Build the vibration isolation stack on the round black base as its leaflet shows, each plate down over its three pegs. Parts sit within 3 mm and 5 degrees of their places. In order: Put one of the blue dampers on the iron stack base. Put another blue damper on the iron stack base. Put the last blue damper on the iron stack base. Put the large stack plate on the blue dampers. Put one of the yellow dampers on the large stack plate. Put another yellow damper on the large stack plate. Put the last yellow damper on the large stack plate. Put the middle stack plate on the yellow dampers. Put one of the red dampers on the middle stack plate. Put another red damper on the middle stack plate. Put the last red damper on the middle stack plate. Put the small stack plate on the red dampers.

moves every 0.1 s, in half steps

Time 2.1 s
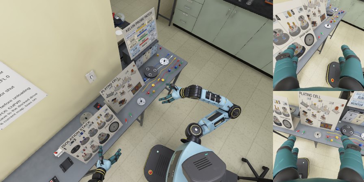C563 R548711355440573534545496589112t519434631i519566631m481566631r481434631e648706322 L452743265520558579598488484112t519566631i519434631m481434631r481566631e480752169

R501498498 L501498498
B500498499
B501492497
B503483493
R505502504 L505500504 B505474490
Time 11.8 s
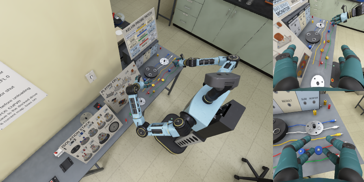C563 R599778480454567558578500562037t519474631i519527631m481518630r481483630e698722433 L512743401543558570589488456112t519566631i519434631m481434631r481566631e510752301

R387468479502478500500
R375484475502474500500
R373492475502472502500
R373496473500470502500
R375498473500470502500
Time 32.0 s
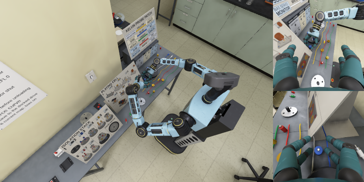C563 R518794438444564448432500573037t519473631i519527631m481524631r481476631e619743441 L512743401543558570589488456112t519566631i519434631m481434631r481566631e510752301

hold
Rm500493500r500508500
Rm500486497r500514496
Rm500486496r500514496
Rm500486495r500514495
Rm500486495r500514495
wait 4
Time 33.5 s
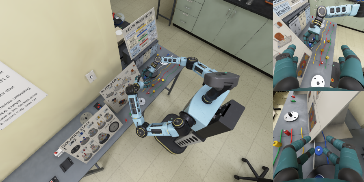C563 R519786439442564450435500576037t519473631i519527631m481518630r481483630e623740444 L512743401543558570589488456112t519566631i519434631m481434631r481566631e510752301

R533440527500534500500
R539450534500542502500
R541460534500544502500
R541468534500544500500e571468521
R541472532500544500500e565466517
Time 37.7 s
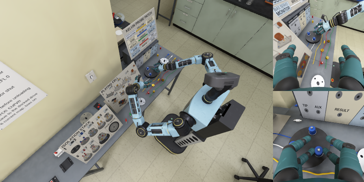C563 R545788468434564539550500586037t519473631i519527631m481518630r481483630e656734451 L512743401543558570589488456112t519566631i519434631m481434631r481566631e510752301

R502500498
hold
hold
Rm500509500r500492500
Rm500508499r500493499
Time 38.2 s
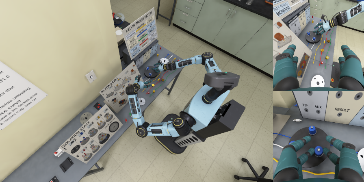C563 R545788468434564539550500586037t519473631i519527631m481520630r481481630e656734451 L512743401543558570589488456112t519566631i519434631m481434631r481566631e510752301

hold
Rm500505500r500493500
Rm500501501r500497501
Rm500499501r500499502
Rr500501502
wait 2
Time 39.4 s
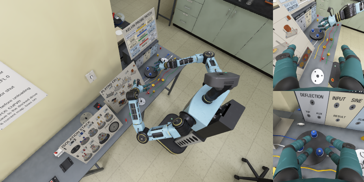C563 R545778466434564538549499587037t519473631i519527631m481524631r481476631e657731451 L507744391532558575594490468112t519566631i519434631m481434631r481566631e511752290

R503436424499478484500e496462508 L460504410498460504500e520492395
R506456406499468478500 L460506410496458506500e526486395
R506472402499464476500 L462506412496456506500e532484395
R504484404497464476500 L463504416498456506500
R504490406497464476500 L465504418498456506500
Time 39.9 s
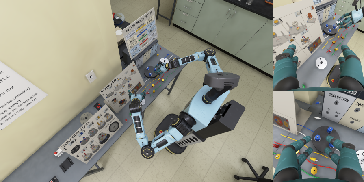C563 R546771446438575522527494596037t519473631i519527631m481524631r481476631e655724453 L497745372504560580600493500112t519566631i519434631m481434631r481566631e517749267

R504492408497464476500 L465504416498458506500
R506494410499464474500 L464506414496456508500
R506494412499464474500 L460506410496456508500
R506494412497464474500 L458508406496456506500
R506494412497464476500 L458510410496462504500
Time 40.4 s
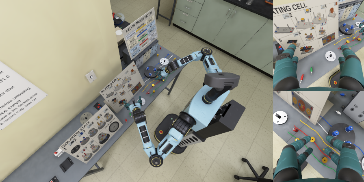C563 R547770427449586506499493600037t519473631i519527631m481524631r481476631e647722453 L488746353476561576595498532112t519566631i519434631m481434631r481566631e530753254

R506494410497464476500 L463514418496468504500
R506494408497464476500e438484493 L474520441498478504500
R508494404497464476500e432484489 L484524461498488502500
R508494400499464476500e427486485 L491518480
R508496398499466478500e423488481 Le506510504
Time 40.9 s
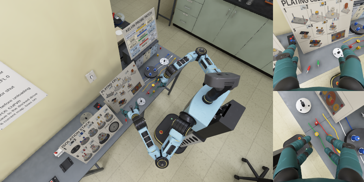C563 R549769405466594493471496596037t519473631i519527631m481524631r481476631e633719451 L483750342466561571590500543112t519566631i519434631m481434631r481566631e540759252

R508498404499472480500
R509502418499480486500
R508508440498488492500
R508516462
R505514482
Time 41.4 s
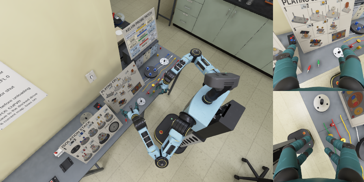C563 R550770391475596490460500592037t519473631i519527631m481524631r481476631e621719447 L483750342466562571590500543112t519566631i519434631m481434631r481566631e540760253

R504508494
hold
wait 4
R504500502 L506498500
hold
hold
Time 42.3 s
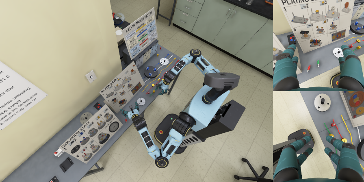C563 R550771391475596489460500592037t519473631i519527631m481524631r481476631e621719447 L483750342466562571590500543112t519566631i519434631m481434631r481566631e540760253

hold
L504498500
R502494502 L504492500
R502484500e500484500 L504482500e498484500
R502472500e500470500 L504470500e500470500
R502460500e500458500 L504460500e500458500
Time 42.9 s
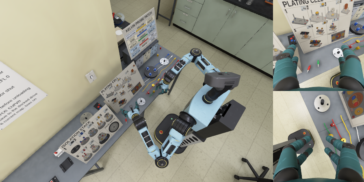C563 R550769391475596489460500592037t519473631i519527631m481524631r481476631e621717447 L483748342466562571590500543112t519566631i519434631m481434631r481566631e539758253

R504450500e500452500 L504450500e496452500
R504438500e500448500 L502438500e490446500
R504440500e500448500 L502440500e492446500
R502446500e500450500 L502444500e496448500
R502450500e500450500 L504450500e500450500
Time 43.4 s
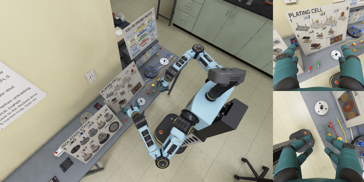C563 R550757391475596489460500592037t519473631i519527631m481524631r481476631e621706447 L483736342466562571590500543112t519566631i519434631m481434631r481566631e538747253

R502450500e500450500 L504448500e500448500
R504448500e500448500 L504446500e500448500
R504446500e500448500 L504444500e498446500
R504444500e500448500 L502444500e498446500
R504444500e500448500 L502444500e498446500
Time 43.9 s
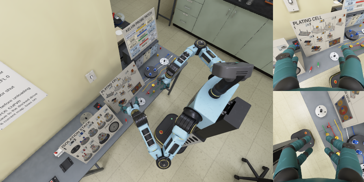C563 R550745391475596489460500592037t519473631i519527631m481524631r481476631e621694447 L483725342466562571590500543112t519566631i519434631m481434631r481566631e538735253

R502448500e500448500 L502448500e500448500
R502448500e500448500 L504448500e500448500
R502448500e500448500 L504448498e500448500
R504448500e500448500 L504446498e498448500
R504450500e500450500 L504448500e498448500
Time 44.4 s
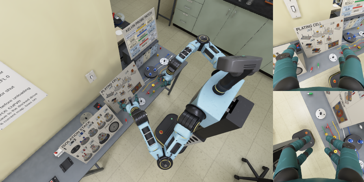C563 R550734391475596489460500592037t519473631i519527631m481524631r481476631e621683447 L483713342466562571590500543112t519566631i519434631m481434631r481566631e539724253

R504450500e500452500 L504450500e500448500
R504448500e500450500 L504448500e498448500
R504452500e500452500 L504450500e500450500
R504450500e500450500 L504450500e498450500
R502452500e500452500 L504450500e498450500
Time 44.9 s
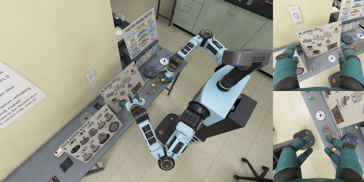C563 R550723391475596489460500592037t519473631i519527631m481524631r481476631e621672447 L483702342466562571590500543112t519566631i519434631m481434631r481566631e539713253

R502454500e500454500 L504454500e502452500
R504464500e500458500 L502462500e506456500
R504476500e500472500 L502476500e506470500
hold
hold
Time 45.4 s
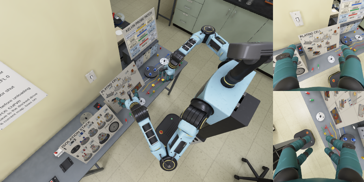C563 R550716391475596489460500592037t519473631i519527631m481524631r481476631e621664447 L483695342466561571590500543112t519566631i519434631m481434631r481566631e540705253

hold
hold
E513503
E540508
E574515
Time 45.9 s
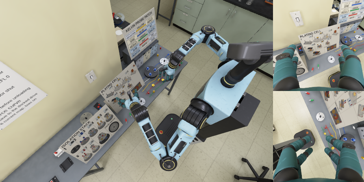C563 R550716391475596489460500592037t519473631i519527631m481524631r481476631e621664447 L483695342466562571590500543112t519566631i519434631m481434631r481566631e540705253

E604521
E621525
E622525
L504498500 E606522
E575515
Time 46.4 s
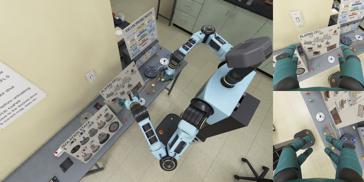C563 R550716391475596489460500592037t519473631i519527631m481524631r481476631e621664447 L483695342466562571590500543112t519566631i519434631m481434631r481566631e540705253

hold
hold
hold
hold
hold
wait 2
